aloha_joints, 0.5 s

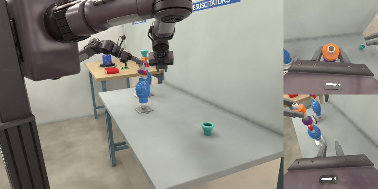R joints 108 70 -119 122 -27 -8 -85, 535 -151 999, 58 50 -64, 66 -75 0, 28. L joints 26 35 -25 115 -46 -34 -118, 580 50 1020, 69 -56 -45, -63 -78 0, 52. Torso joints 722. Base. Camera -222 -836 1172, 64 72 -28, 73 -68 -6
[0.451, 0.605, -0.442, 2.005, -0.801, -0.587, -2.059, 0.48, 1.881, 1.228, -2.071, 2.137, -0.473, -0.143, -1.489, 0.25, 0.722, 0.000, 0.000, 0.000]

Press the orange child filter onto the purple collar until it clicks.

[0.677, 0.529, -0.498, 1.889, -1.168, -0.676, -1.797, 0.38, 1.882, 1.229, -2.071, 2.139, -0.474, -0.144, -1.488, 0.25, 0.722, 0.000, 0.000, 0.000]
